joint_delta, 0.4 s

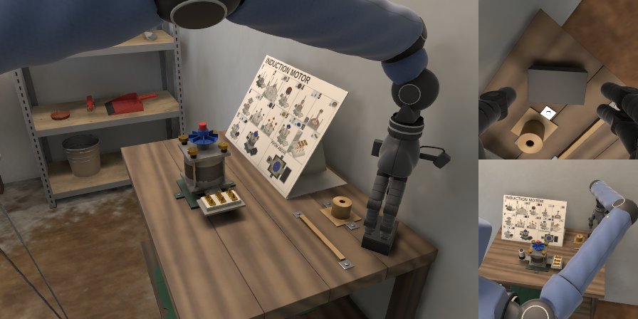R joints 110 27 -131 64 -69 30 -95, 976 -365 76, -1 0 -100, -76 -65 1, 105, tips 0 -65 177, 15 63 178, -15 62 178. Torso joints 624. Base. Camera 482 -881 542, 28 84 -47, 95 -31 0

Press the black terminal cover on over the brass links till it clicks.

R498498499496501495504501t500500500i500500500m500500500 B500500500
